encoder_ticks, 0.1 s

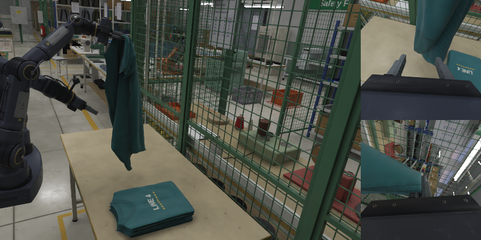R joints -60 34 -28 37 -52 61 -69, 587 -43 792, 97 -17 -19, 23 29 93, 3. L joints 76 -39 118 104 -38 48 82, 427 -22 431, 78 22 -58, 27 -96 0, 68. Torso joints 587. Base. Camera 229 -1379 904, 43 83 -35, 90 -43 8
1370,2430,1728,2466,1457,2743,1265,3,2909,1608,3391,3232,1621,2596,2980,68,587,0,0,2048

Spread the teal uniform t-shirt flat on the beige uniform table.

1368,2429,1727,2469,1455,2742,1267,2,2936,1613,3432,3217,1598,2622,3007,68,588,0,0,2048
